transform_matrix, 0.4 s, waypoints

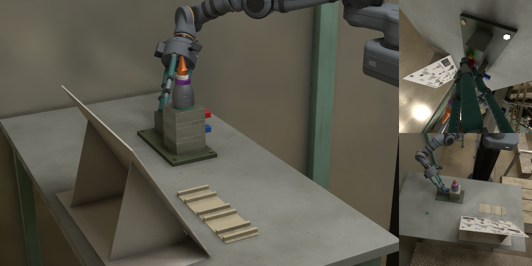R 559 -386 101, 51 57 -64, -43 -48 -76, 30. Camera 1237 1213 719, -40 -83 -38, -90 44 -2
matrix: 0.744 -0.431 0.511 0.559 -0.668 -0.479 0.569 -0.386 -0.001 -0.765 -0.644 0.101; gripper: 0.030

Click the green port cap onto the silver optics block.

matrix: 0.708 -0.455 0.540 0.552 -0.706 -0.457 0.541 -0.407 0.001 -0.764 -0.645 0.130
